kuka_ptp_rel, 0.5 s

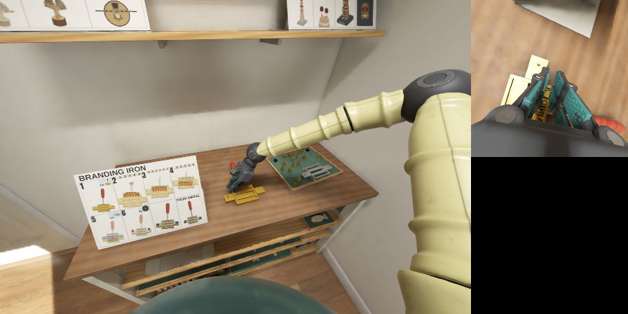R joints 116 24 47 112 -53 -32 -56, 632 55 52, -11 43 -90, 93 37 7, 12. Torso joints 656. Base. Camera 136 6 665, 77 6 -64, 7 -100 0

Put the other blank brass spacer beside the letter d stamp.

PTP_REL {A1 -1.47, A2 -0.09, A3 1.37, A4 -2.09, A5 2.80, A6 -3.72, A7 -1.35}
GRIP(0.2)
